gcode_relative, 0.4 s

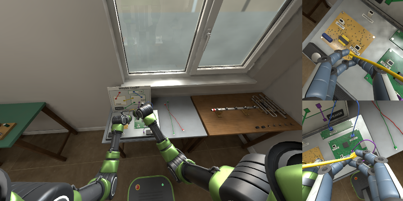R 572 28 959, 34 -19 -92, -33 -94 7, 0, tips 0 -9 144, 12 13 147, -12 -5 141. L 592 197 848, 28 30 -91, 57 -81 -9, 0, tips 0 7 143, 12 -15 148, -12 4 141. Base. Camera 112 -5 1668, 67 -5 -74, -7 -100 0

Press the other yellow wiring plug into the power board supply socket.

T2 G91 G1 X9.8 Y-0.3 Z-5.0 A-0.1 B0.1 C-0.5 S0.0
